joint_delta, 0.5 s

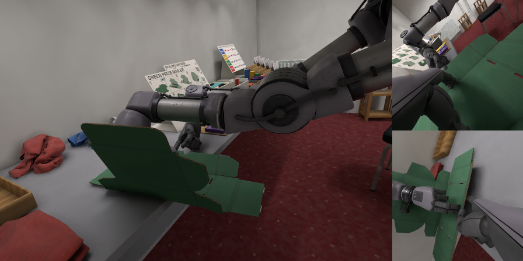R joints 47 6 47 69 -101 29, 580 -109 847, -61 79 -8, 65 44 -62, 0, tips 31 82 89, 30 144 95, 5 40 64, -11 38 58, -27 36 55. L joints 60 -13 31 32 -87 -94, 644 18 797, 11 -5 -99, 22 98 -2, 96, tips 16 11 123, 26 -105 124, 5 -107 125, -11 -40 66, -27 -38 59. Torso joints 366. Base. Camera 394 534 1150, 25 -90 -36, -97 -23 -11

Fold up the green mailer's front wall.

R383534689623534571500t500500499i499495506m500501500r500500500l500500500 L500500497499503500500t500497501i500500500m500501500r500500500l500500501 B500500500
